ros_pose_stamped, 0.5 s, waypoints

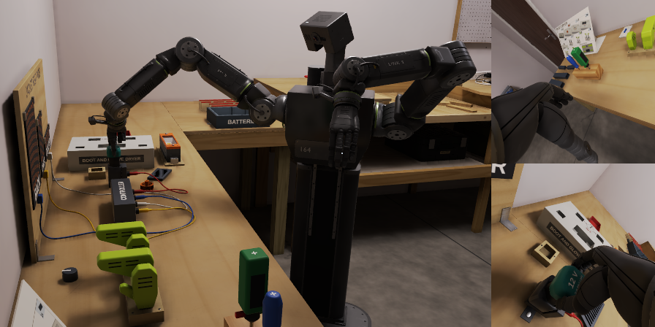R 158 -724 129, 0 1 -100, -85 -52 0, 45, tips 12 10 105, 19 67 105, 5 67 105, -9 36 47, -18 35 43. L 542 52 303, 0 0 -100, -100 0 0, 81, tips 13 10 103, 18 -89 104, 3 -90 105, -11 -90 102, -24 -88 86. Base. Camera 1647 107 628, -93 -22 -31, -25 97 3
right_pose: {position: {x: 0.1577, y: -0.7242, z: 0.1289}, orientation: {x: -0.872, y: 0.489, z: 0.005, w: 0.004}}
right_gripper: {position: 0.0447}
right_thumb: {thumb_x: 0.0124, thumb_y: 0.0100, thumb_z: 0.1047}
right_index: {index_x: 0.0193, index_y: 0.0673, index_z: 0.1054}
right_middle: {middle_x: 0.0045, middle_y: 0.0673, middle_z: 0.1049}
right_ring: {ring_x: -0.0089, ring_y: 0.0358, ring_z: 0.0466}
right_little: {little_x: -0.0183, little_y: 0.0352, little_z: 0.0428}
left_pose: {position: {x: 0.5420, y: 0.0517, z: 0.3026}, orientation: {x: 0.708, y: -0.707, z: -0.002, w: 0.000}}
left_gripper: {position: 0.0806}
left_thumb: {thumb_x: 0.0126, thumb_y: 0.0103, thumb_z: 0.1033}
left_index: {index_x: 0.0177, index_y: -0.0891, index_z: 0.1042}
left_middle: {middle_x: 0.0033, middle_y: -0.0896, middle_z: 0.1052}
left_ring: {ring_x: -0.0105, ring_y: -0.0901, ring_z: 0.1021}
left_little: {little_x: -0.0236, little_y: -0.0879, little_z: 0.0857}
base: {forward: 0.0000, left: 0.0000, turn_left: 0.000}

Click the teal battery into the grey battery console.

right_pose: {position: {x: 0.1577, y: -0.7240, z: 0.0932}, orientation: {x: -0.872, y: 0.489, z: 0.005, w: 0.004}}
right_gripper: {position: 0.0302}
right_thumb: {thumb_x: 0.0168, thumb_y: 0.0534, thumb_z: 0.0885}
right_index: {index_x: 0.0177, index_y: 0.0435, index_z: 0.0995}
right_middle: {middle_x: 0.0043, middle_y: 0.0437, middle_z: 0.0969}
right_ring: {ring_x: -0.0086, ring_y: 0.0356, ring_z: 0.0467}
right_little: {little_x: -0.0180, little_y: 0.0351, little_z: 0.0429}
left_pose: {position: {x: 0.5420, y: 0.0516, z: 0.3026}, orientation: {x: 0.707, y: -0.707, z: -0.002, w: 0.000}}
